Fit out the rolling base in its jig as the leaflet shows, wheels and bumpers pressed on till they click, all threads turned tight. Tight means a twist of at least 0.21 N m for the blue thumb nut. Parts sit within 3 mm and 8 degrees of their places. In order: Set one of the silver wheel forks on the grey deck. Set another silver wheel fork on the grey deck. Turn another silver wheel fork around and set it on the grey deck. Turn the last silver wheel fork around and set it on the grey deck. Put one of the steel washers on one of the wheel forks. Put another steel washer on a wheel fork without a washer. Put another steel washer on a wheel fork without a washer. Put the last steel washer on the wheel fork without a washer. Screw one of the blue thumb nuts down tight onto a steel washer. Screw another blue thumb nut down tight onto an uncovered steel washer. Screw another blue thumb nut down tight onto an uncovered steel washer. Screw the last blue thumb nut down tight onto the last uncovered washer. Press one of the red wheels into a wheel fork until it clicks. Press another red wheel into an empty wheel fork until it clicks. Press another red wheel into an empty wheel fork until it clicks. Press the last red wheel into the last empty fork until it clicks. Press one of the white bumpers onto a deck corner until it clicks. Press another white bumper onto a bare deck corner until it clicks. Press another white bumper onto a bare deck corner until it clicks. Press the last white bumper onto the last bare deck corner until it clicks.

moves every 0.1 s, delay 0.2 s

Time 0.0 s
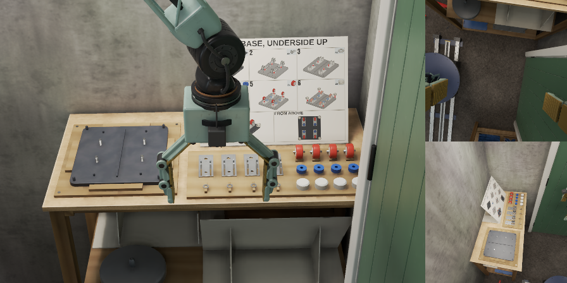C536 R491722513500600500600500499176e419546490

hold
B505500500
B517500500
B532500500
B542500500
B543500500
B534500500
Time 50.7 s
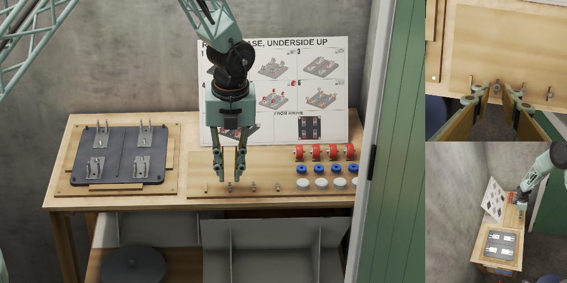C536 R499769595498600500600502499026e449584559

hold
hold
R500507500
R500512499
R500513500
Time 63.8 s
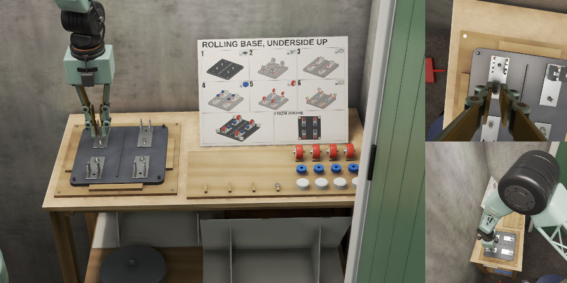C536 R409767646500600499600500500015e391577596

R500503496
R500505492
R500506493
R500505498
R500503500
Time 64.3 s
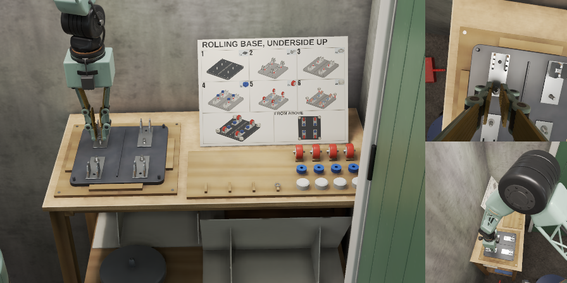C536 R409769644500600500600500500015e391578596

hold
hold
hold
hold
R500501500499500500500
R500502500
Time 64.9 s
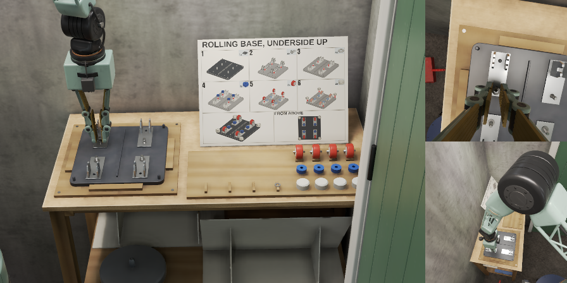C536 R409770644500600500600500500015e392578597

R500504501
R500505501
R500506500
R500506500
R500505500
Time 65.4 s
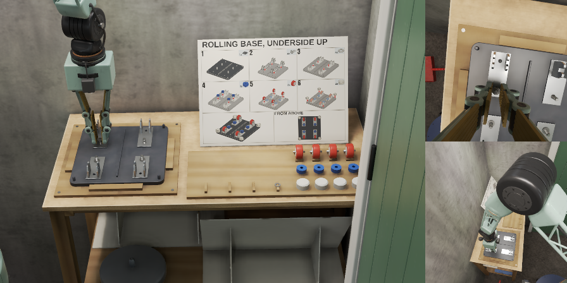C536 R409771644500600499600500500015e392579598

R500503500
hold
hold
R500500500500500500511
hold
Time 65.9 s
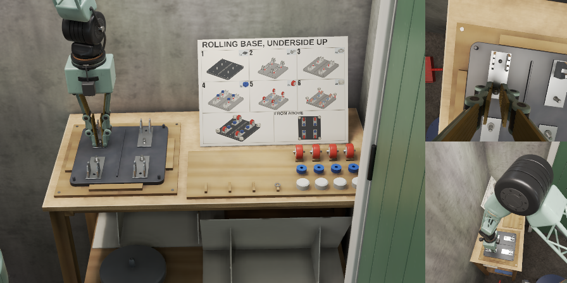C536 R409773644500600499600500500015e392581599

hold
hold
hold
hold
R501485500
R504471498501500500500
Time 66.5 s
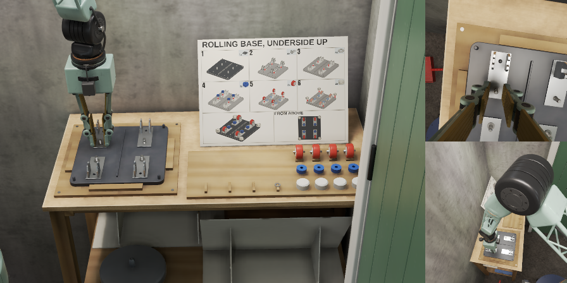C536 R409773644500600499600500500026e392581599

R517466492
R533474486
R546487481
R552495478
R554501477
